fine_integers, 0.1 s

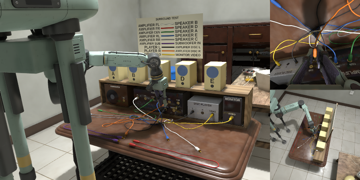R 781 -132 118, 22 -9 -97, 37 93 0, 10. Base. Camera -380 -588 562, 85 45 -28, 45 -89 -8
78103,-13210,11820,5485,28569,-685,1040,0,0,0

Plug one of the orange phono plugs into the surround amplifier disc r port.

80697,-14819,8020,2460,28785,-278,0,-8,3,1
